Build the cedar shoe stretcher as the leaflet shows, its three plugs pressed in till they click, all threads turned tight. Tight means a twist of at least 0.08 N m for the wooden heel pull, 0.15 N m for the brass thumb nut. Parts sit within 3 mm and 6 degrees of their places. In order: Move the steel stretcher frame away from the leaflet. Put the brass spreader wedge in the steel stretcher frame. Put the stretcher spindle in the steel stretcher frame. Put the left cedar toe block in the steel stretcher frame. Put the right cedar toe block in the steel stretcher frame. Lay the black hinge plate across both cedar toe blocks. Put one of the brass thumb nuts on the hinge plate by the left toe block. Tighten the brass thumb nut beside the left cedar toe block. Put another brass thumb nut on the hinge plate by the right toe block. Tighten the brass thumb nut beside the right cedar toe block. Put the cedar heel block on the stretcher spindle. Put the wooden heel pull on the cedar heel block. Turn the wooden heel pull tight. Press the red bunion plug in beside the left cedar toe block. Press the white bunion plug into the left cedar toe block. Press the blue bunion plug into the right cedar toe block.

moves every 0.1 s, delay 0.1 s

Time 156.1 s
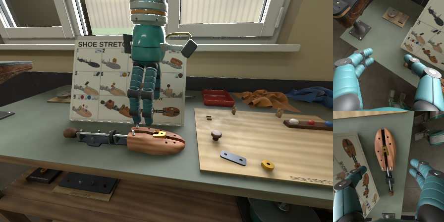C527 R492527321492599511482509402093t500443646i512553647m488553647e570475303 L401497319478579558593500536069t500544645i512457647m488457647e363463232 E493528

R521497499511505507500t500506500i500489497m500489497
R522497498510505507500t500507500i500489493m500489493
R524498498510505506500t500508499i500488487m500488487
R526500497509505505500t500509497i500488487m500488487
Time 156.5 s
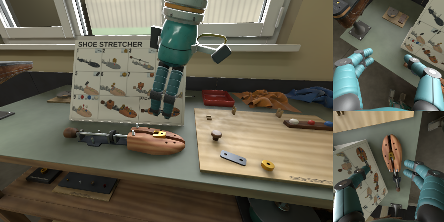C527 R502526321484595528473523406070t500451646i512538640m488538640e586476300 L401497319478579558593500536069t500544645i512457647m488457647e363463232 E493528

R528501495508506505500t500509494i500489491m500489491
R529502495504506503500t500509490i500497495m500497495
R529503495499506500500t500511487i500498498m500498498
R527504495494506497500t500511489i500497499m500497499
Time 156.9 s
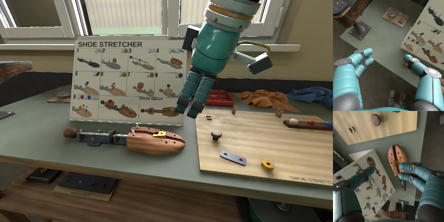C527 R514526319482592535464527411049t500464636i512529631m488529630e599477293 L401497319478579558593500536069t500544645i512457647m488457647e363463232 E493528

R523505495490506495500t500508493i500497500
R520505496489505495500t500504501i500498500m500498500
R520506495488505495500t500503503i500493498m500493498
R520508495488505495500t500499499i500499500m500499500
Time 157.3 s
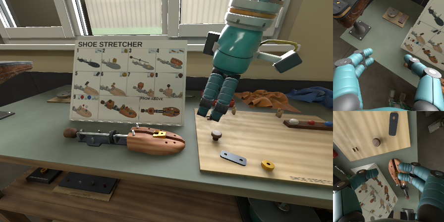C527 R524529316491597521458516411037t500471632i512526630m488526630e603475291 L401497319478579557593500536069t500544645i512457647m488457647e363463232 E493528

R519510494488505495500t500502497
R519513493489505496500t500501498
R519517493490505497500
R519521493492505498500
